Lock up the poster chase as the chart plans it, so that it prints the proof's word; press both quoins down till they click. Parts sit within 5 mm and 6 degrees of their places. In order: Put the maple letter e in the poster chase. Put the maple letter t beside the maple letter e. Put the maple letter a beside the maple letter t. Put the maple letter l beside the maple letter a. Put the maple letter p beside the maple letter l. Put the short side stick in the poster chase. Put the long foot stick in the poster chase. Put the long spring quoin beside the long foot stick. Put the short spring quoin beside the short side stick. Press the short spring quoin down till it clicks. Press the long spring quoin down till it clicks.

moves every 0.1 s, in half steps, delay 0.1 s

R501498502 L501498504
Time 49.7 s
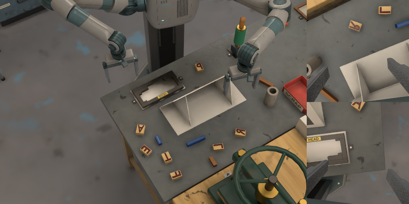C558 R450907543500600500403500476128e383811587 L587900513500600500403500476128e634844584

R510484497496498499500 L504484509
R525462491487496497500 L509464518
R547430481469490492500 L519442542
R567400470451484486500 L531430570500502500500
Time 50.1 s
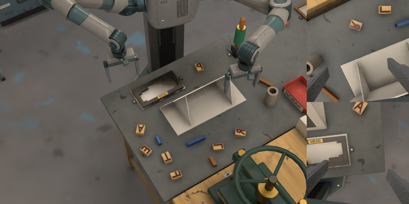C558 R452904541501600496403500474128e383810588 L588897515500600500403500476128e634843585

R580382465439480481500 L542428597500504500500
R585374463434480478500 L550432611500506500500
R576388468445482479500 L552444621501506502500
R560412476461488483500 L555456624e574486592
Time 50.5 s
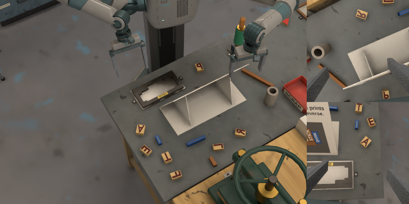C558 R466884535514592462407499463128e382805597 L595885531500600499402500478128e643838595

R537444484479492489500 L558472627502504499500e571480605
R519470493 L559484631502506499500e569482612
L558496634e567498615
L556506634502506501500e567518613
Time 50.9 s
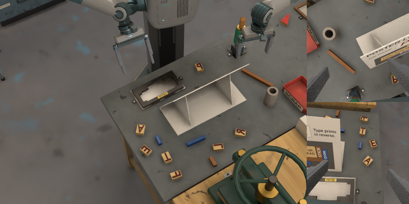C558 R472875532522585452409500459128e382803601 L605880553500600499402500481128e656834614

L555514630e562532610
L553518623502504501500e552534604
R501500502 L544520604e542536588
L534518582502502499500
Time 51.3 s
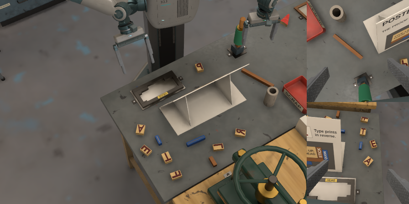C558 R472874532522585452409500459128e381804601 L615882575500600499401499483128e668838634

L522512554
hold
L503500512
hold
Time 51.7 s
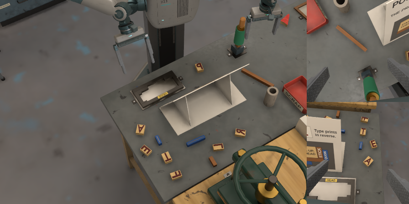C558 R472875532522585452409500459128e382803600 L618885583500600499401500484128e672843644

hold
hold
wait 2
R497496505 L497498503
hold
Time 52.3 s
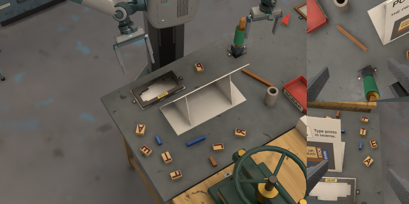C558 R472875532522585452409500459128e382803601 L618885583500600500401500484128e672843644

hold
L499496504
hold
hold
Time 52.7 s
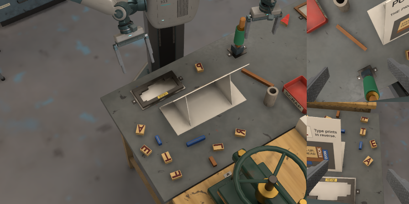C558 R472874533522585452409500459128e381803601 L618884584500600500401500484128e672843644

hold
R499492502 L499492502
R499482502e506480498 L499482502e499482496
R501468502e505464497 L498468501e499466496
R501454502e505450495 L499454502e499452498
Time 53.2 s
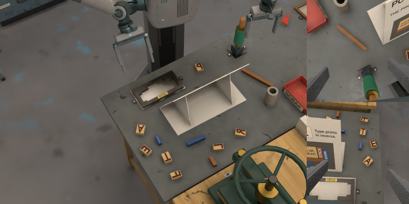C558 R472873532522585452409500459128e381803601 L618883584500600500401500484128e672842644

R499444502e503446497 L499444502e499446496
R499434502e502444501 L499434502e497442497
R499436502e502446499 L499438502e497444495
R499440502e504446499 L499440502e499446496
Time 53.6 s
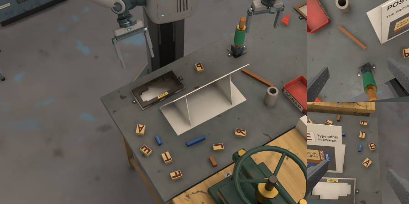C558 R472863532522585452409500459128e382794601 L618873584500600500401500484128e672833644

R499444502e503446497 L501444502e499448496
R499444502e503446497 L501444502e499446496
R499444502e503446497 L501446502e499446496
R499444502e503446497 L499444502e499446496
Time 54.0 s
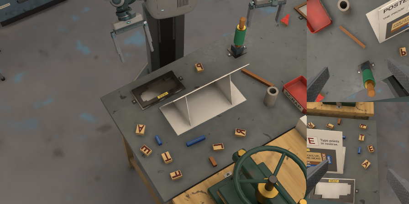C558 R472853532522585452409500459128e382784602 L618863584500600500401500484128e672824644

R499448502e503446495 L499448502e499448498
R499446502e503446495 L499444502e499446496
R499446502e503446495 L499446502e499446498
R499444502e503446497 L499444502e499446496
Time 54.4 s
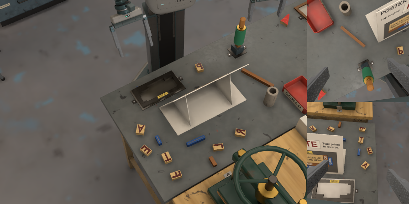C558 R472844532522585452409500459128e382775602 L618854584500600500401500484128e672814644

R499446502e503446497 L499446502e499446496
R499446502e503446497 L499446502e499446496
R499446502e503446495 L499446502e499446496
R499446502e503446495 L499446502e499446498
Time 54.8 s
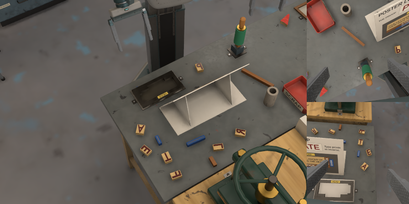C558 R472834532522585452409500459128e382766602 L618844584500600500401500484128e672805644

R499452502e502446493 L499450502e499448498
R499462502e504452493 L499460502e502454499
R499474502e502466493 L499474502e501470498
Re503484495 Le499486498
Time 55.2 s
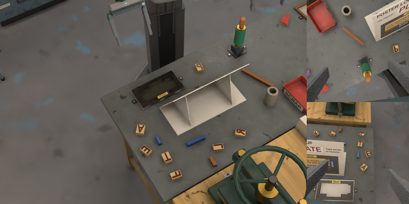C558 R472826532522585452409500459128e382756601 L618836584500600500401500484128e672796644

hold
hold
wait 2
R499498504 B500498499
B501491495
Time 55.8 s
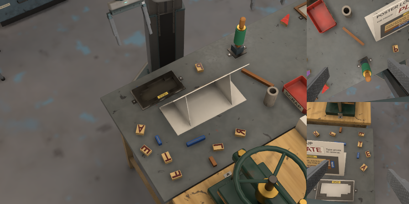C558 R472826532522585452409500459128e382754601 L618836584500600500401500484128e672794644

B503479488
B505466480
B506456474
B506447469
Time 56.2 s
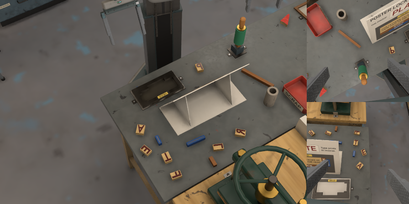C558 R462825532519585451407499462128e371755602 L610836578499600499401499487128e663794635

B507441466
B507437464
L506498507500500500500 B507437463
B507438463
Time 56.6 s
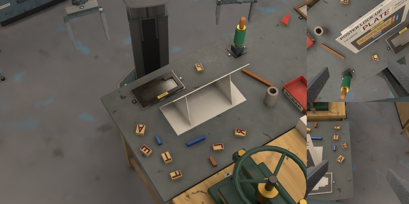C558 R422826527515585449404500472128e342755608 L574836559500600500400500497128e636794612

B507443466
B506450470
B505459475
L508500506 B504469482
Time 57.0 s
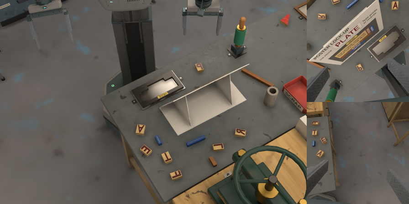C558 R384826529510585448402500481128e313754617 L538835544500600500400500508128e606794591

B502481489
hold
hold
R509496502
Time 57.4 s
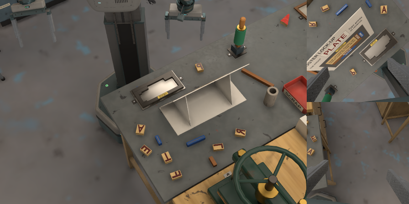C558 R370826531508585447401501485128e303754621 L525835540501600500401501511128e594794585

hold
hold
hold
hold
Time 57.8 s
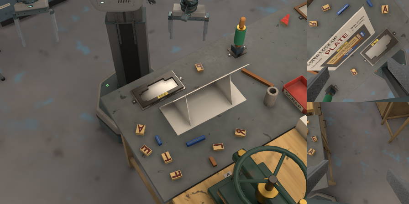C558 R373825530508585447401500485128e303754621 L527836540500600500401500511128e594794584

hold
hold
hold
hold
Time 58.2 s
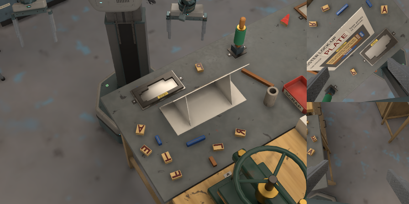C558 R371826531508585447401500485128e303754621 L526836540500600500401500511128e594794584

hold
L486520487500496500500
L476544471500492500500
L462576450500474500500
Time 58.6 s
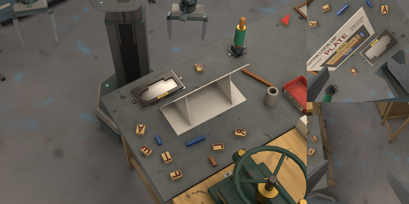C558 R372826530508585447401500485128e303754621 L526836540500600500401500511128e594794584

L454596436500456500460
L448608427500436500460e459518432
L445612424498422501460e455516431
L443612424498412499478
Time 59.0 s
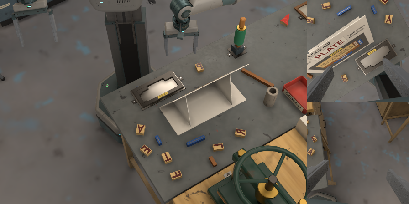C558 R372826530508585447401500485128e303754621 L519852529500600501401500488092e589797574

L443610426498410499500
L443612426498410501500
L443612424496410501500
L445612424496408501500e436542430
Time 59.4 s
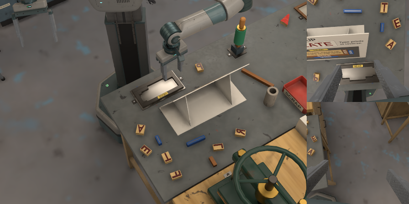C558 R372826530508585447401500485128e303754621 L509872516501600501420502440070e580802561

L445612424496408501500e430546430
L445612424496408501500e426548432
L445612424496410501500
L445612424496410501500
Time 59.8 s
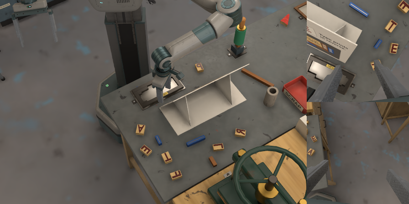C558 R372826530508585447401500485128e303754621 L499892502501600501464501407070e568809549

L444612422496408501500
L444612422498408501500
L445612424498408501500
L445614424496410499500
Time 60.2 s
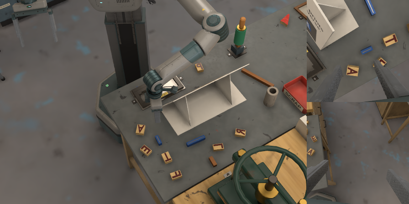C558 R372826530508585447401500485128e303754621 L489912488500600501518501402070e554820538

L447614423496414499500e390578461
L447612425496430499500
L451608430496448501500
L463594448496468501500
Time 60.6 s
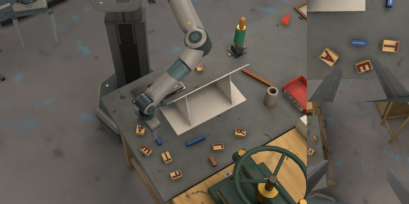C558 R371826530508585447401500485128e303754621 L480932475500600502563501423070e535834531

L479574468
L492544486
hold
hold
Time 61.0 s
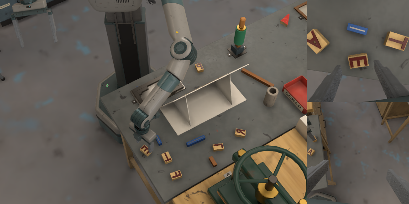C558 R371826530508585447401500485128e303754622 L475946468500600501573501432070e523845530

hold
hold
hold
hold
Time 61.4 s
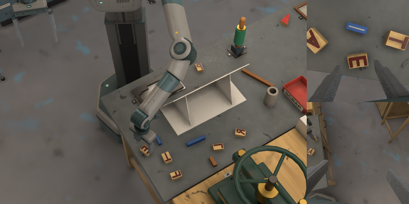C558 R371826531508585447401500485128e303754622 L475947468500600500573500432070e523845530

hold
L504496501
hold
hold
hold
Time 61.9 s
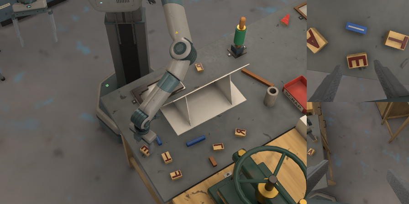C558 R371826530508585447401500485128e303754621 L475947467500600500573500432070e523845530

L503510505500498500496
L502522508500496500500
L502536508
L502540506
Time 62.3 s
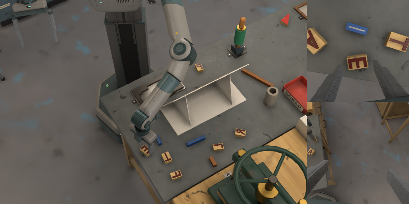C558 R371826530508585447401500485128e303754621 L475949468500600500574500433066e522846530

L503538503
L503530503
hold
hold
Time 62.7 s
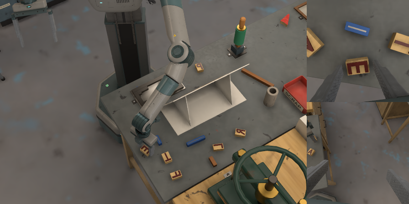C558 R371826530508585447401500485128e303754621 L475956468500600500575500433066e520851531

hold
hold
hold
L502498501500500500460
L501498502500500500460
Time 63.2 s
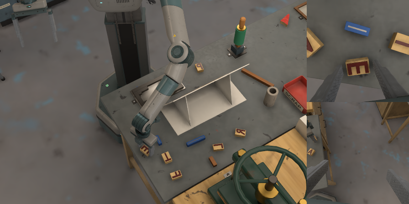C558 R371826530508585447401500485128e303754621 L475956468500600500575500433066e520851531

L501498502500500500460
L501498504498500501490
L503496503498500501490
L503486503500500500490
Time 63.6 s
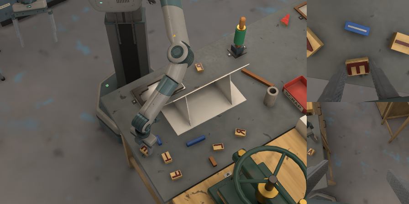C558 R371826530508585447401500485128e303754621 L475956468500600500575500433049e520852531

L502472501
L501448502
L502430508500502500500
L506426530500510500500
